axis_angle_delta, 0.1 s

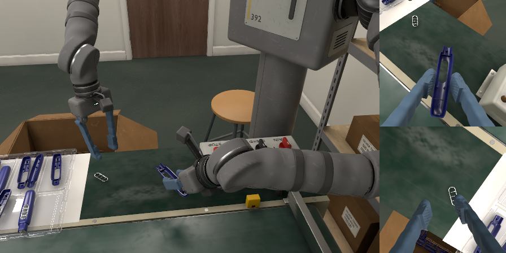R 566 -166 93, 0 17 -98, 99 11 2, 38. L 501 53 92, -4 -72 -70, -100 6 0, 24. Camera 866 485 657, -56 -59 -58, -73 69 1

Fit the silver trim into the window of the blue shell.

right position: 2.0 -0.2 -2.8; rotation: -0.86 -0.03 0.51 9.8
left position: -0.5 2.0 0.0; rotation: 0.00 0.05 1.00 1.5; gripper: 2.2
